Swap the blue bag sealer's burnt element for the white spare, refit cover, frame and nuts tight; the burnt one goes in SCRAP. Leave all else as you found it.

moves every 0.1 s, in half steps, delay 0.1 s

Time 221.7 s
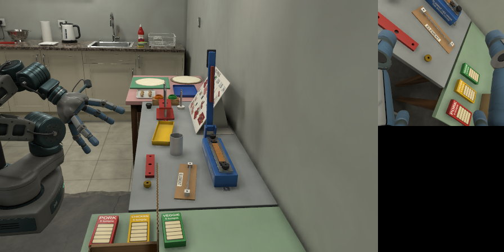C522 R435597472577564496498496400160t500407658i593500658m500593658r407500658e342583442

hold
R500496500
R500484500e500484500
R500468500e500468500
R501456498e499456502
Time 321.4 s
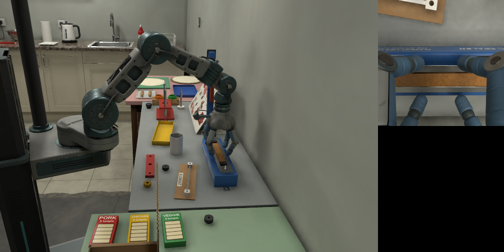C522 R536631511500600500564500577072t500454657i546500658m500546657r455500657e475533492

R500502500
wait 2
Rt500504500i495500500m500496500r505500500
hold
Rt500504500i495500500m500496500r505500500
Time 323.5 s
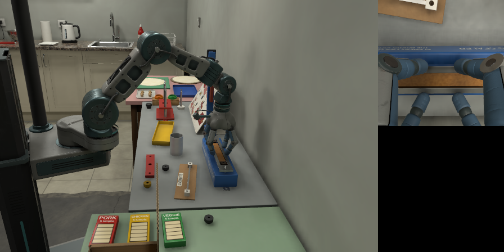C522 R536630511500600500564500577059t500461657i539500658m500539657r461500658e475532491

R500468500
R500466500
R500470500
R501482502
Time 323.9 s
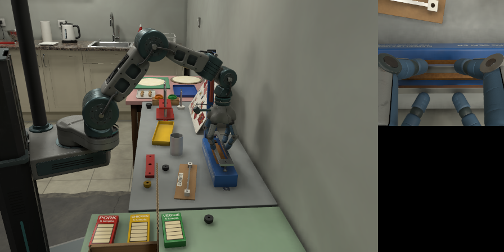C522 R536623511500600500564500577059t500461657i539500658m500539657r461500658e473530491

R501492502
hold
hold
R501500475
R506500446
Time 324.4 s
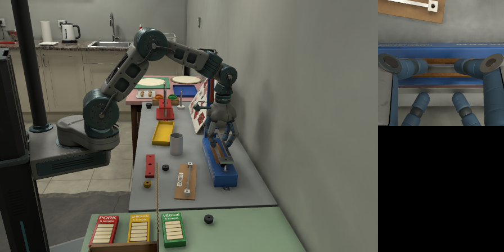C522 R536622511500600500564500577059t500461657i539500658m500539657r461500658e472530491

R509498414
R510498395e495508447
R511498385
R511498378
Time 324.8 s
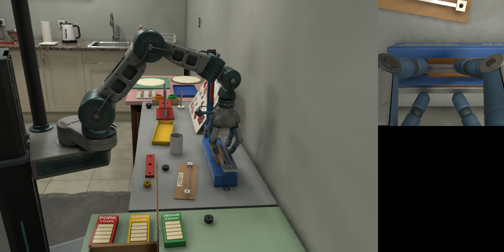C522 R538622495500600500564500577059t500461657i539500658m500539657r461500658e472530483

R511500378
R511500378
R511498378
R512498380
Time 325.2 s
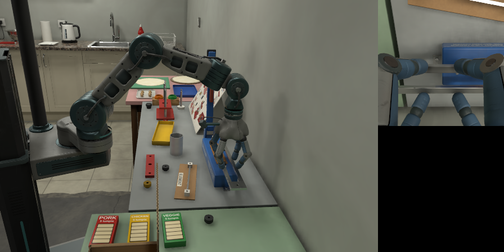C522 R540622469500600501563500577059t500461657i539500658m500539657r461500658e472533471

R512500380
R512500380e513536444
R512506380
R510516387
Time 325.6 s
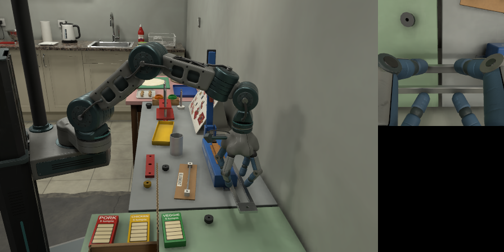C522 R543622443500600501563500577059t500461657i539500658m500539657r461500658e475539459

R509552421
R505584459
R502586487
R501566498
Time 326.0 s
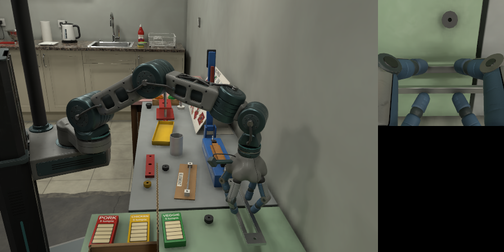C522 R544632425499600501564500577059t500461657i539500658m500539657r461500658e480549450

R501544502
R501528504
R501514504
R501506502
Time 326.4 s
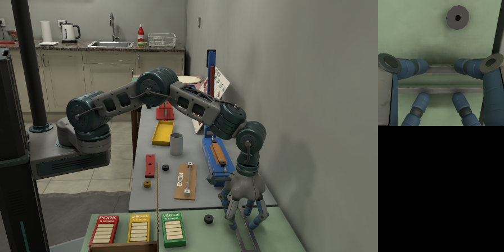C522 R545644424500600500564500577059t500461657i539500658m500539657r461500658e482553450

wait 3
Rt500510497i483500494m500485495r517500494
Rt500504498i492500497m500494497r508500497
R498494501t500496499i502500499m500503499r497500499
R498486501t500494500i506500500m500507500r493500500
